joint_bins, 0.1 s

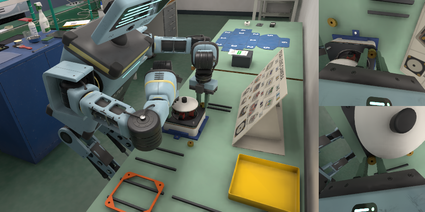R joints 116 23 -79 129 -89 100 -151, 341 -54 85, 0 0 -100, 97 -24 0, 24. L joints 116 22 -79 103 87 -100 158, 475 59 87, 0 0 -100, 98 -21 0, 23. Torso joints 337. Base. Camera 668 -869 700, -33 77 -55, 93 35 -7

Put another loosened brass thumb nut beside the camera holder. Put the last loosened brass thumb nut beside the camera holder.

128 128 128 128 128 128 128 1 128 128 128 128 128 128 128 0 128 128 128 128
